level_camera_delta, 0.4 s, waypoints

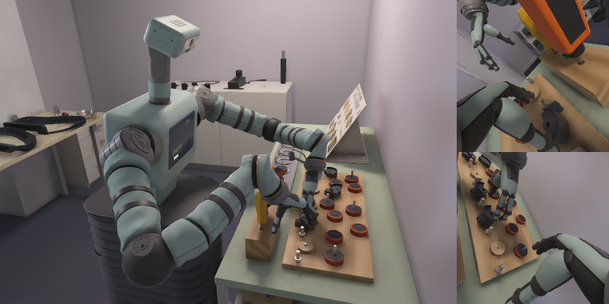R 136 510 691, 0 100 0, 97 0 23, 81, tips 13 -10 103, 20 89 104, 5 90 105. L 212 571 869, 0 100 0, 29 0 96, 81, tips 12 7 104, 20 -86 105, 5 -86 105. Base. Camera 661, -2 40 92, 100 5 0

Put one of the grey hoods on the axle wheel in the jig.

R500500500t500500500i500500500m500500500 L501514501500500500496t500497500i500501500m500504500 B500500500
